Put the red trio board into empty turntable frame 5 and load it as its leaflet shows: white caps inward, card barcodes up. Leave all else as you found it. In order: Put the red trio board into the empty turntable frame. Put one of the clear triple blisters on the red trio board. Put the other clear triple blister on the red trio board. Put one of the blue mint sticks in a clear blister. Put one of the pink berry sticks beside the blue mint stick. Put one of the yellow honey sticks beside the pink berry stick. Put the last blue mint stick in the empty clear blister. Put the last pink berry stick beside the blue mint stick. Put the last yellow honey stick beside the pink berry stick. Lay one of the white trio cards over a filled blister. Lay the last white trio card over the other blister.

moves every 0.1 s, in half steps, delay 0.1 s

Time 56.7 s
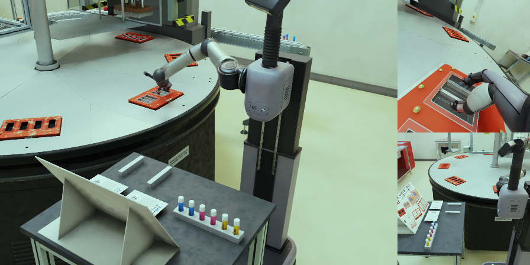C528 R450716767469590530557492582034t512515604i520562605m505562605r491536547e514640725

Rt500499500i500501500m500501500
Rt500498500i500502500m500502500
Rt500497500i500503500m500504500
Rm500503500
Rt500499500
Rm500502500
R501500498
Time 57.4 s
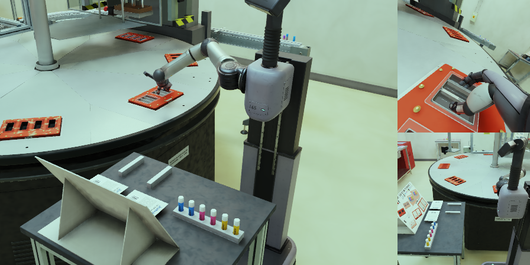C528 R450716767469590531557492582039t512513604i520565605m505565605r491536547e514640725

Rm500502500
Rm500503500
hold
Rm499503501
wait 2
R501480498m500503501
R501462498
R501448498m500503500
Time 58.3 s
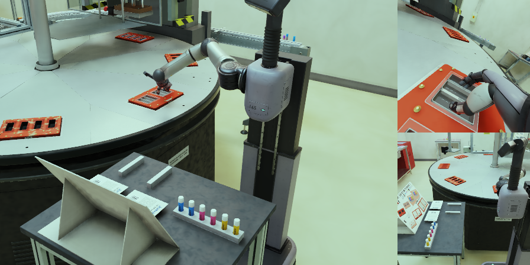C528 R450714767469590531557492582040t512513604i520565605m505567606r491536547e514639725

R501448496i500501500m500499499r500499503
R501462496r500498505
Rm500498500r500498506
Rr500499505
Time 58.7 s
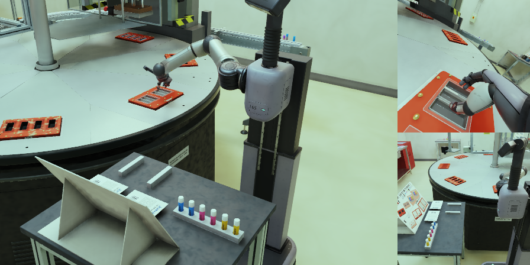C528 R450708767469590531557492582040t512513604i520566605m505566605r491534552e516636725

hold
Rr500500502
R501496496
hold
Rt500497501i499503501m500496498
Rt500490501i497511501m499483489
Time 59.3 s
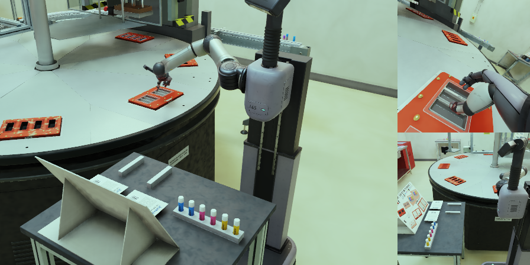C528 R450707767469590530557492582041t512513605i520567606m505565605r491534555e516635725

Rt500482500i495518499m499476476
Rt500480498i495518497m500477465
Ri496512498m500488470
Ri498506499m500495485
